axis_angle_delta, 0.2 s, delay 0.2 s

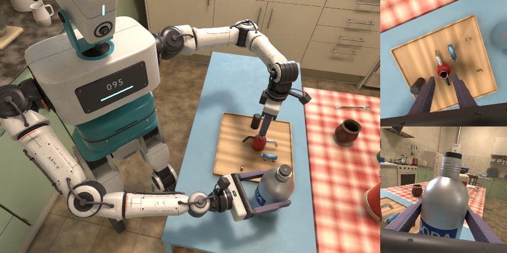R 581 275 949, 37 92 -11, 93 -37 0, 96. L 388 427 942, 0 0 -100, 48 -88 0, 42. Base. Camera 695 -151 1677, -50 38 -78, 60 80 0

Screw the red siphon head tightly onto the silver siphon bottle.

right position: 0.0 0.0 0.0; rotation: 0.68 0.73 0.02 0.2; gripper: 8.6
left position: 0.1 0.0 -1.7; rotation: -0.75 0.02 -0.66 0.1
base: 0.0 0.0 0.0
